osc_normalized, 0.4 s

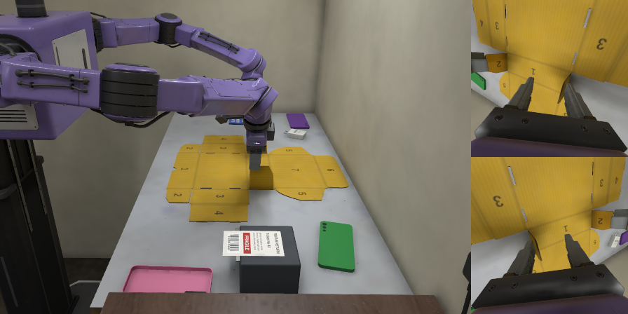R 576 2 96, 0 42 -91, -1 91 42, 59. L 573 200 96, 1 -42 -91, -1 91 -42, 60. Base. Camera 532 -953 548, -1 90 -43, 100 1 1

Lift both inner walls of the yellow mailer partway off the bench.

[-0.275, -0.467, -0.136, -0.272, -0.011, -0.002, -0.25, -0.296, 0.450, -0.135, 0.283, 0.011, 0.002, -0.26, 0.000, 0.000, 0.000]
